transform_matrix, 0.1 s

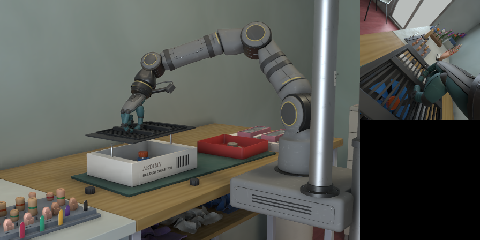R 476 233 130, 0 -1 -100, 1 100 -1, 4, tips 15 26 91, 16 48 92, 5 38 53. Base. Camera -517 1225 385, 63 -76 -15, -77 -63 -1
matrix: -1.000 0.010 -0.003 0.476 0.010 1.000 -0.007 0.233 0.003 -0.007 -1.000 0.130; gripper: 0.004; thumb: 0.015 0.026 0.091; index: 0.016 0.048 0.092; middle: 0.005 0.038 0.053
base: 0.000 0.000 0.000

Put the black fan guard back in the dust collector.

matrix: -0.999 0.036 -0.002 0.475 0.036 0.999 0.005 0.234 0.002 0.005 -1.000 0.125; gripper: 0.000; thumb: 0.017 0.046 0.079; index: 0.020 0.028 0.078; middle: 0.005 0.037 0.053
